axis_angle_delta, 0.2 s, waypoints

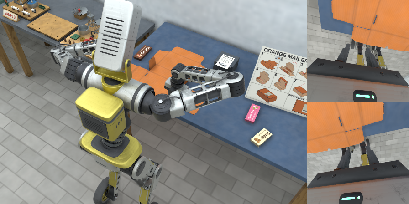R 314 -145 119, 1 8 -100, -6 -99 -8, 46. L 335 216 119, 0 -9 -100, -5 -99 9, 46. Base. Camera -628 -593 1285, 56 34 -75, 51 -86 -1

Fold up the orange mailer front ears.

right position: 0.4 -0.1 -2.2; rotation: -0.08 0.97 0.21 0.1
left position: 0.4 0.1 -2.1; rotation: -0.24 0.90 -0.36 0.2
